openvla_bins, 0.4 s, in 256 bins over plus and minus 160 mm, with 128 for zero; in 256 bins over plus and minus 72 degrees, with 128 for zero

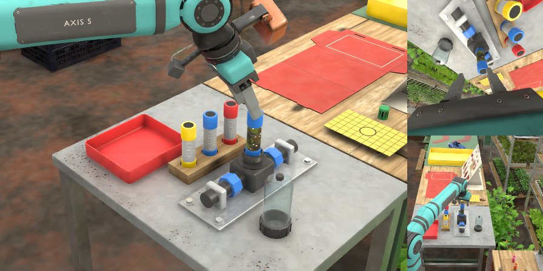R 79 -56 1093, 38 68 63, -40 -49 77, 50. Camera 762, 1 -83 -55

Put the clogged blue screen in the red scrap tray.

125 125 134 131 132 126 116
